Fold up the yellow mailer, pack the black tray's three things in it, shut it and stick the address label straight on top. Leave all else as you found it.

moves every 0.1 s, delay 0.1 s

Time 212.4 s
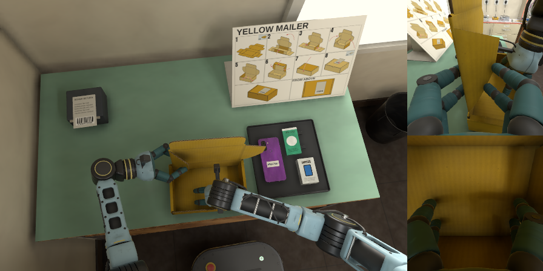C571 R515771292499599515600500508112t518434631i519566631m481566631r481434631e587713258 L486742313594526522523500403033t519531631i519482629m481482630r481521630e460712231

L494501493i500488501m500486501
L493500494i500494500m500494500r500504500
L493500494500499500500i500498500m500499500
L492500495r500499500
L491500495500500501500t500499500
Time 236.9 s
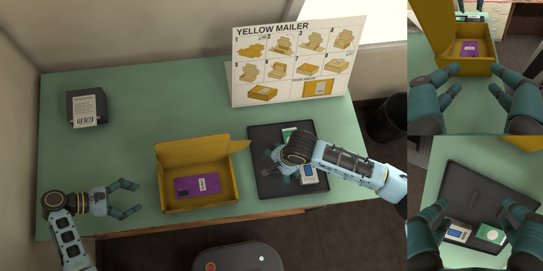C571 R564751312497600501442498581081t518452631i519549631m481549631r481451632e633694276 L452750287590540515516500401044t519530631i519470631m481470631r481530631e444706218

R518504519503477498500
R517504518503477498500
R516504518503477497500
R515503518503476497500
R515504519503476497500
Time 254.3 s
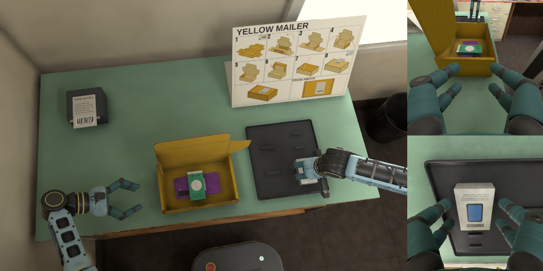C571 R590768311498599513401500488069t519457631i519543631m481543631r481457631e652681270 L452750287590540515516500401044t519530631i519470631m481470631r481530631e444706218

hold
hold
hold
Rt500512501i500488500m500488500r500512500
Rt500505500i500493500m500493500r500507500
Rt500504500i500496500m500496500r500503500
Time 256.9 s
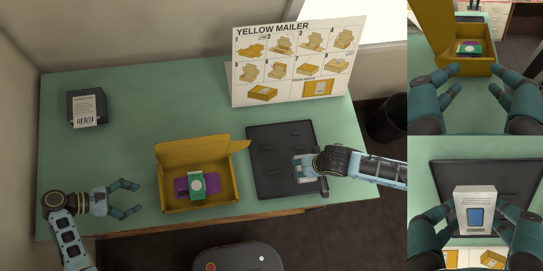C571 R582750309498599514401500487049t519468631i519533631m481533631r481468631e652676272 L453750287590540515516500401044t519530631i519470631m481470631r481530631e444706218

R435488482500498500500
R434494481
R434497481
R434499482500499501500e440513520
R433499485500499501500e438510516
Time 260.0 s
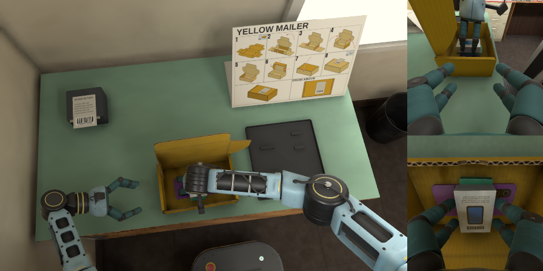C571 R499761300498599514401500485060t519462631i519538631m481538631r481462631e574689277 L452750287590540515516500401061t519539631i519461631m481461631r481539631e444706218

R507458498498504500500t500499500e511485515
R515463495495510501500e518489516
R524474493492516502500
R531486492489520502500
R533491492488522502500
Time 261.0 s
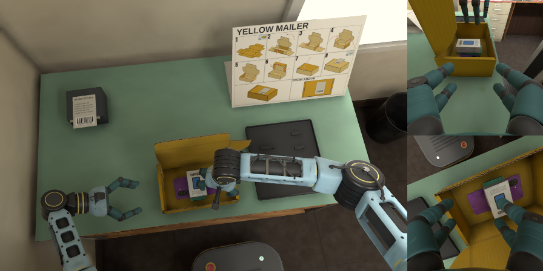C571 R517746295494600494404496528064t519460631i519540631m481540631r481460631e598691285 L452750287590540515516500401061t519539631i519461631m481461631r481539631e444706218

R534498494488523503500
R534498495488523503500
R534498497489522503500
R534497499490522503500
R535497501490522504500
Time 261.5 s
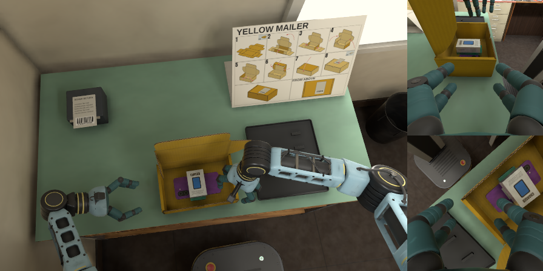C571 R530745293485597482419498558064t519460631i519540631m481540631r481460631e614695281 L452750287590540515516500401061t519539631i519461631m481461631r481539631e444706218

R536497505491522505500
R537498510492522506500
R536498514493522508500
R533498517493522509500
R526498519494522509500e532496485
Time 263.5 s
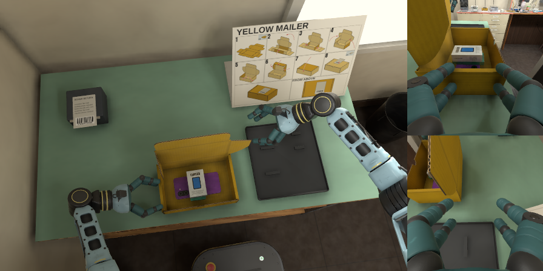C571 R544741339425565490488501599064t519460631i519540631m481540631r481460631e623697277 L468758290594530514515500401061t519539631i519461631m481461631r481539631e452711222

R479500497 L501510499
hold
L501509499
hold
Lt498501500
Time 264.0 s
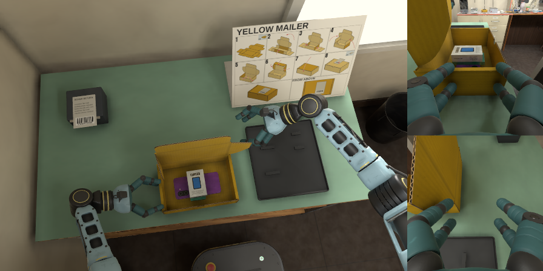C571 R536741338424564491488500599064t519460631i519540631m481540631r481460631e618697279 L468759290595528515515502401061t520539631i519461631m481461631r481539631e452710225

Lt498501501
hold
Lt497501501
R497500501
hold
Lt496501500
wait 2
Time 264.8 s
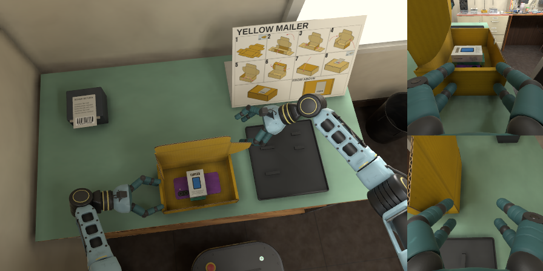C571 R536741338424564491488500599064t519460631i519540631m481540631r481460631e617697279 L468759290595528514515501401061t520539631i519461631m481461631r481539631e452710225

R500500492500501504500t500505500i500490500m500490500r500510500
R500501482499502508500 Li500499500
R500503472499503512500t500505500i500495500m500495500r500505500e525518476 Lm500499500
R498503466498504515500t500505500i500496500m500496500r500504500 Lt496501499
R493504463498506517500t500501501i500499500r500501500
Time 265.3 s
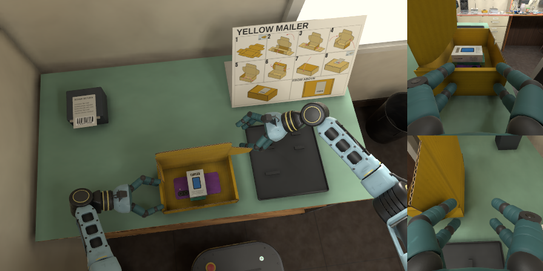C571 R536741332418557492490500600050t519466631i519532631m481532631r481467631e622701275 L468759290595528515515501401061t519539631i519462631m481461631r481539631e452710225

R487503463499507518500t500504499i500491498m500490498r500509498 Li500498500
R480503467499508517500t500510498i500481496m500481496r500519496 Lt496501500i500498501
R473502473500509517500t500500501i500499500m500501500r500501500
R466502482500508515500t500494502i500505501m500506501r500495501
R462502491500506513500t500489503 Lt495501501i500497501
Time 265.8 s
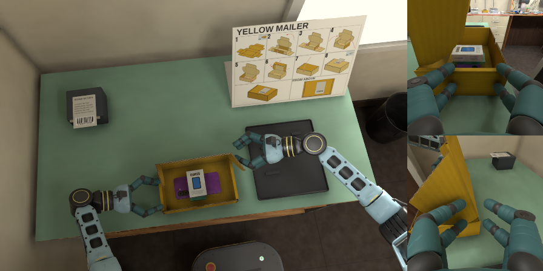C571 R530742319407536501501500600027t519479629i519522630m481522630r481477630e628710261 L468759290595528515515501401061t519539631i519462631m481461631r481539631e452710225

R464501500500503509500t500487503
R472500507500501505500t500492501
R483499508 Lr500501501
hold
Rt500501500
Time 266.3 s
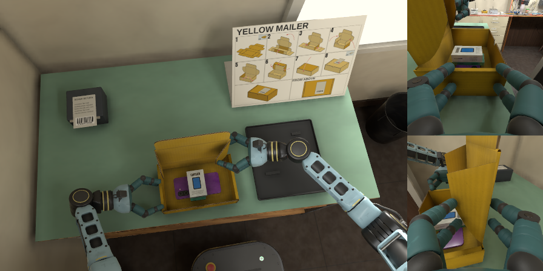C571 R518742320403526504504500600048t518465632i519529631m481529631r481470631e618714259 L468759290595527514515500401061t518539631i519461632m481460631r481539631e452710225

Li500497500
Rt500503500
Rt500503500 Lt496501499
Rt500500499i500488500m500488500r500512500 Lr500501500
R498501502500499500500
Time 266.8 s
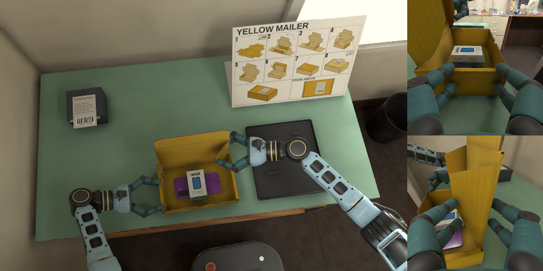C571 R518741320403526504504500600044t518467631i519528631m481528631r481472631e618714259 L468759290595528514515500401061t518539631i519461631m481460631r481539631e452710225

Ri500488500m500488500r500512500 Li500497500m500501500
Ri500488500m500488500r500499500 Lr500501500
R498500502t500506499i500493497m500493497r500509497
R497500502500499500500t500507500i500494497m500494497r500510497
Rt500510499i500493496m500492496r500515496 Lt496501500
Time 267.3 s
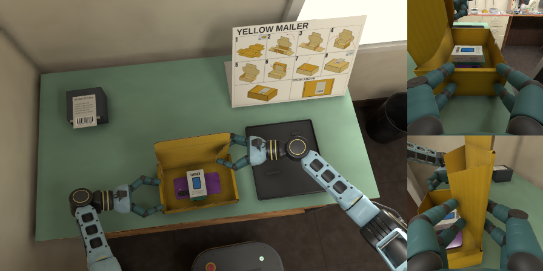C571 R518742320403526503503500600028t518470630i519514630m481515630r481480631e617714260 L468759290595528514515500401061t518539631i519461631m481461631r481539631e452710225

Rt500508499i500492497m500491497r500514496
R498500502500499499500t500508499i500490497m500489497r500514496
Rt500507499i500490497m500488496r500514496
R498500501500499500500t500506499i500491497m500488496r500513495 Li500496499
R498500501500499500500t500505499i500492497m500489496r500513495
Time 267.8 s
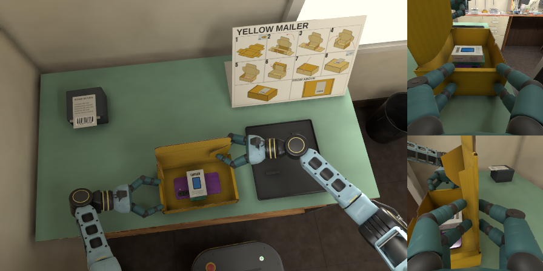C571 R517741321403526502502500600007t518482629i519505627m481508628r481489629e616713261 L468759290595528514515500401061t518539631i519462631m481461631r481539631e452710225

R498500501t500503499i500493497m500490495r500513494 Li500496500
Rt500503498i500492496m500489494r500514493
R498500501t500504498i500491495m500488493r500515492 Lt496501501
Rt500505498m500487493r500517492
R499500500i500490494m500486492r500518491 L499501500500500500500
Rt500506498i500489493m500485492r500519490 Li500496500
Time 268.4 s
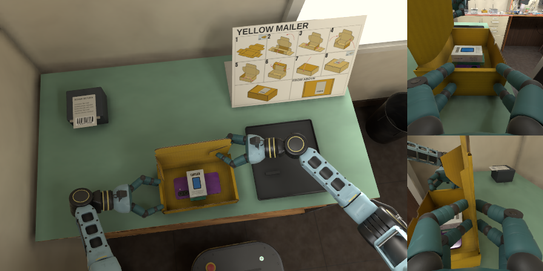C571 R517741321403526501501500600004t518483628i519504627m481507628r481489629e616713261 L468759290595528514515500401061t518539631i519461631m481461631r481539631e452710225

Ri500488493m500484492r500520490 Lm500501501
Rt500507498i500487493m500483491r500521489 Lr500499500
R500500499t500508497i500486492m500482490r500522488 Lt498500499
Ri500485491m500481489r500523487 Lt499502499
R499501500 L501505498t501494499i500513500m500511499r500488499
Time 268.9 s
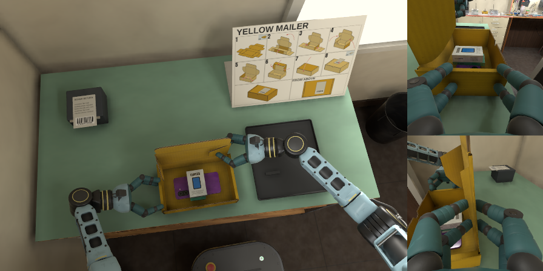C571 R517741321403526501501500600003t518484628i519504627m481507628r481490629e616713261 L468759291595527514515498401066t517540632i519458631m481462631r481539631e452710225

L502509497501501502500t501486498i500524497m500521496r500478496
R498500500500499500500 L502510497t501484498i500526496m500523495r500477496
Lt500489499i500519498m500510498r500491499
R497500501 L502509497499500502500t499498500i500511499m500496501r500504501
R497500501501499500500 Lt499503501i500506500m500489503r500511503
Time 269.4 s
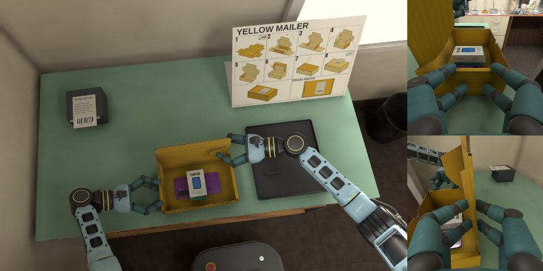C571 R517742321403526500500501600003t518484628i519504627m481507628r481490629e615713261 L468759291595527515515501401049t519529630i519465631m481482628r481519628e453710225

Lt499505501i500504500m500488502r500512502
Lt499506501i500502500m500489501r500510501
Lt499507501i500501500m500490501r500510501
Lt499507501i500500501m500491501r500509501
Lt499508501i500499500
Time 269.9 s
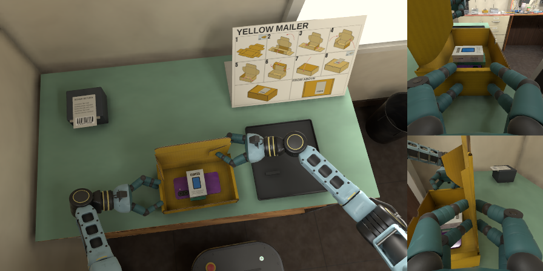C571 R517742321403526499499500600003t518484628i519504627m481507628r481490629e615713262 L468759291595527515515502401049t520530630i519464631m481471630r481529630e453710225

Lm500493501r500506501
hold
Li500498500r500505501
R499500500500500500500 Lm500494501
hold
hold
hold
R499500500500500500500t500507498
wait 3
Rt500506498i500487493m500484491r500520490
Rt500503499i500495497m500493497r500509496
Rt500499500i500501500m500501500r500499500
Rt500497500i500503500m500503500r500497500 Lr500505500
Rt500495500i500504500m500504500r500496500
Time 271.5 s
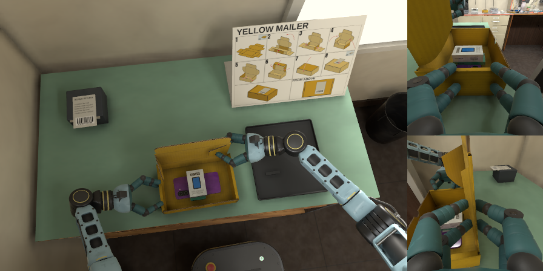C571 R517742321404526499499501600006t518483628i519505627m481508628r481488629e615713262 L468759291595528515515502401050t520531631i519464631m481468630r481533631e453710225

Rt500485502i500521503m500519502r500484501
Rt500482502i500526503m500522502r500481501
Rt500487502m500517502r500480501
Rt500493501i500510501m500508501r500490501
Rt500497501r500499501
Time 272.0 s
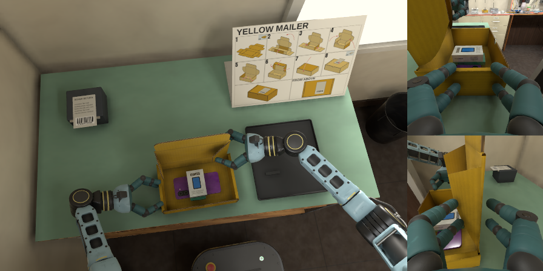C571 R517741321404526499499500600046t518466630i519528630m481527630r481470630e615713262 L468759291595528515515502401050t520531631i519464631m481468630r481537631e453710225

hold
Rm500501500r500503500
hold
Rt500501500
Rt500502500
Rt500503500
hold
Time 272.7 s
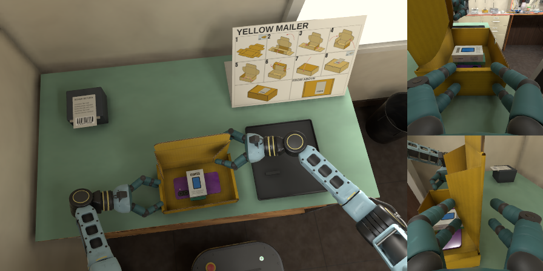C571 R517741321403526499499500600051t518463631i519530631m481530631r481469631e615713262 L468759291595528515515502401051t520531631i519464631m481468630r481537631e453710225

Rt501503500
hold
hold
hold
Rt500502499
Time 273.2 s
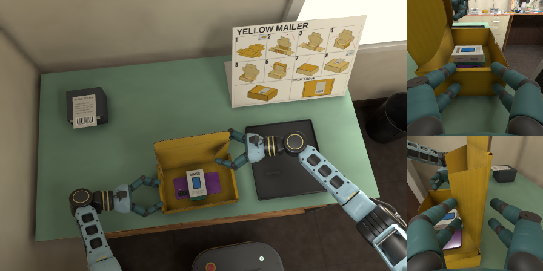C571 R517742321404526499499500600049t519465631i519530631m481530631r481469631e615713262 L468759291595528515515502401051t520531631i519464631m481468630r481537631e453710225

Rt499502499
hold
Rt499501500
hold
hold
hold
hold
Rt500500501
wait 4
Rt501500499
R499500501
R498499502500501500500
R498498503500502500500
R498498504
R498498504500502500500
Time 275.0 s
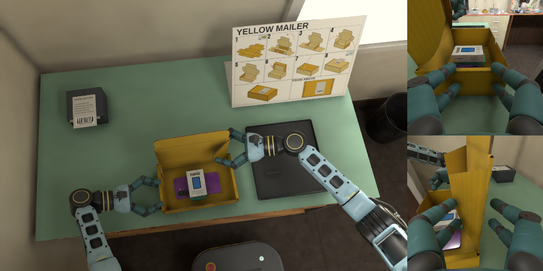C571 R516741322403526500500500600049t519466631i519530631m481530631r481469631e614713262 L468759291595528515515502401051t520531631i519464631m481468630r481537631e453710225

R499498504500502500500
R499496504500503501500
R499493504500503502500t499501500
R499490505500503503500m500499500r500501500
R499488505500503504500t500506500i500491499m500491499r500509499
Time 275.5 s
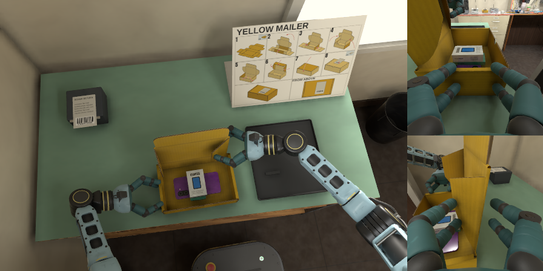C571 R516739324403525503503500600049t518465631i519530631m481530631r481469631e615713262 L468759291595528515515502401051t520531631i519464631m481468630r481537631e453710225

R499487504500503504500
R499486503501503505500t500506499i500492499m500491498r500509498
R499486503501502505500t500506499i500493499m500493498r500509498
R499486503501502505500t500499500i500507501m500508501r500495500
R499486502500502505500r500492501
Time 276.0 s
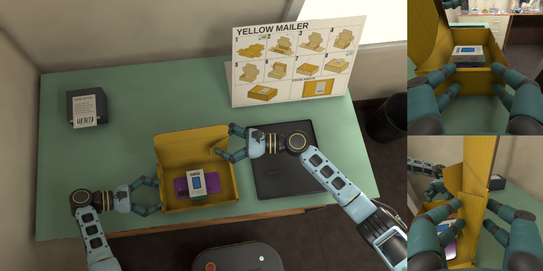C571 R516734325402519507507500600031t519473630i519521630m481520629r481477630e615713261 L468759291595528515515502401051t520531631i519464631m481468630r481537631e453710225

R499486501500502505500r500490502
R499485499505502504500
R499483498510501504500
R500483497516500503500t500500501r500500499
R500485496520499503500r500502499
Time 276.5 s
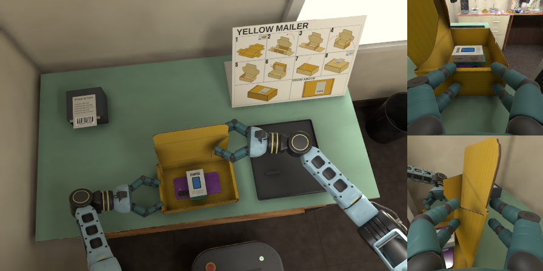C571 R516726325401512510509491599043t519470631i519529631m481530631r481466632e616715258 L468759291595528515515502401051t520531631i519464631m481468630r481537631e453710225

R499487496523498502500r500503499
R499489495524498501500r500503500
R499490495524498501500r500504500
R499492495524497501500
R499493495524497501500r500504500
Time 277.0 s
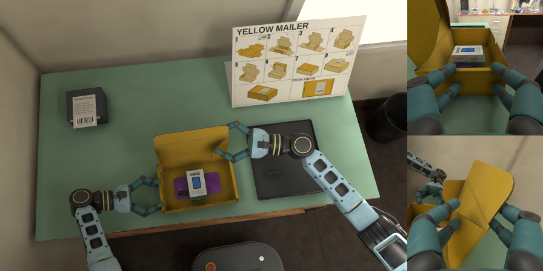C571 R516721323401506510507459591044t519470632i519530631m481530631r481468631e615716256 L468759291595528515515502401051t520531631i519464631m481468630r481537631e453710225

R499495495524498500500r500504500
R499496494524498500500r500505500
R499497494524499500500
R499498493525499500500
R499499493525499500500r500505499e501503493
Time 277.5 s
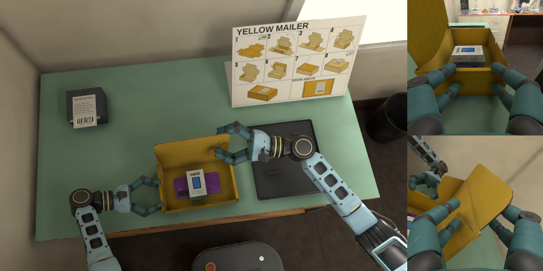C571 R516719320400503509505430571044t519470632i519531631m481530631r481468632e614717253 L468759291595527515515502401051t520531631i519464631m481468630r481537631e453710225

R499500493525499500500r500506499
R499500493524500500500i500498501
R499500493525500499500r500508499
R499501494525500499500i500496500r500509499
R498502495526500498500i500494500r500510499
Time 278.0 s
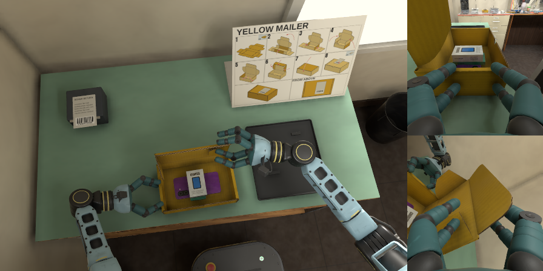C571 R516719317400500509504412547048t519470632i519534632m481530631r481466631e615719250 L468759290595528515515502401051t520531631i519464631m481468630r481537631e453711225

R498503496526500498500i500493499r500511498
R498503496526500498500r500512498
R498504495526501498500i500492499r500512498
R499506492526501498500i500491498r500513498
R500509488526501498500i500491498
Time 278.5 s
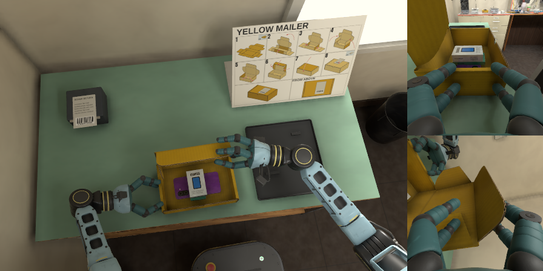C571 R515720314400500509501401514047t519470632i519534632m481530631r481467631e614720247 L468759290595528515515502401051t520531631i519464631m481468630r481537631e453711224

R502515483526500497500i500490498r500513498
R503522480525500497500
R503527484521500498500i500491499
R502529490516500498500r500504499
R501524496510500499500i500491499r500499500
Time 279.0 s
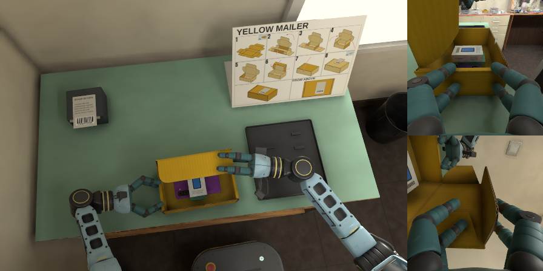C571 R517728307400499509499402479045t519470632i519531631m481530631r481481629e613722239 L468759290595528515515502401051t520531631i519463631m481467630r481537631e453711225

Ri500491499r500496501
R499508501502500499500m500496500r500493502
R499505501m500494500r500492502
Rm500492500r500491502
Rr500491502
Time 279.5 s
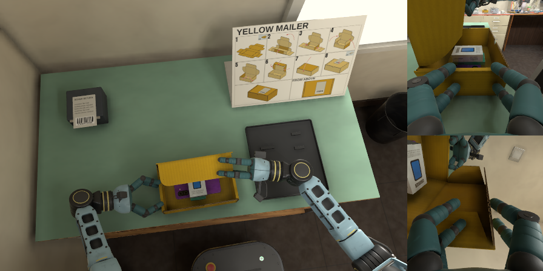C571 R517731306400499509498404474043t519470632i519529631m481535631r481476630e612722238 L468759290595528515515502401051t520531631i519463631m481467630r481537631e453711225

R501502501i500494499m500490499r500492501
R506499501497500500500m500490499r500493501
R511496501495500500500i500495499m500489498
R516494501494500500500m500489498
R519493500493500500500i500496499m500490498
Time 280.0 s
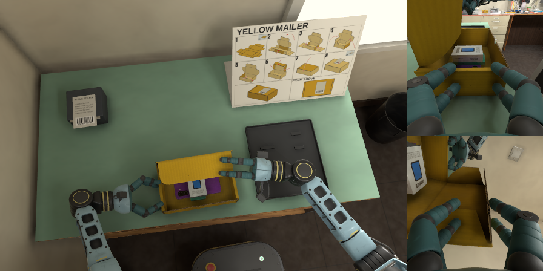C571 R519730306400500509498403476041t519470632i519527631m481531631r481467632e614722238 L468759290595527515515502401051t520531631i519463631m481467630r481537631e453711225

R521493499491500500500i500497499r500500499
R522493498489500498500i500498500
R525493497487500496500i500499499r500502499e529493498
R525494496486501494500i500501500r500503500
R521496496487501494500i500503501m500498500
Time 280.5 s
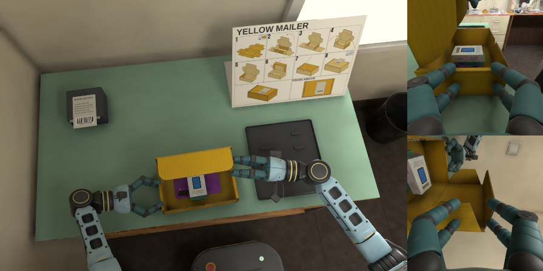C571 R529727305401505509494401492040t519470632i519526630m481524630r481468631e625720236 L468759290595527515515502401051t520531631i519463631m481467630r481537631e453711225

R514497496490501495500i500504501m500504501
R507498498494500497500m500506501
R503500499
hold
hold
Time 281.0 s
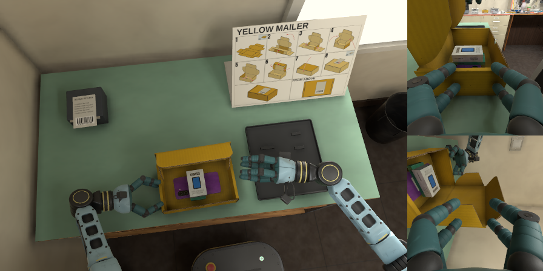C571 R533726304401510509490401501043t519470632i519529631m481529631r481470631e630718236 L468759290595528515515502401051t520531631i519463631m481467630r481537631e453711224

hold
hold
hold
R500501501
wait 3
R499496504497500499500t500495500i500506500m500506501r500495500
R498490507494500497500
R496482513489501495500m500505500r500496500
R494474517485502493500
